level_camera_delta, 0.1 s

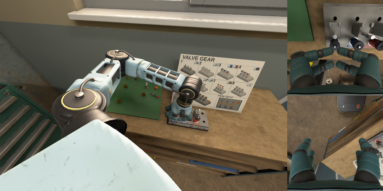R 416 261 -77, 0 100 0, -63 0 78, 112, tips 19 -66 131, 19 66 131, -19 66 131, -19 -66 131. L 166 488 258, 1 100 0, 98 -1 -19, 5, tips 19 11 107, 19 -11 107, -19 -9 107, -19 10 107. Base. Head 51 50. Camera 565, 0 77 64, 100 0 0

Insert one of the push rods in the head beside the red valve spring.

R500500500 L500486499500500500498t500499500i500500502m500499502r500501502 B500500500
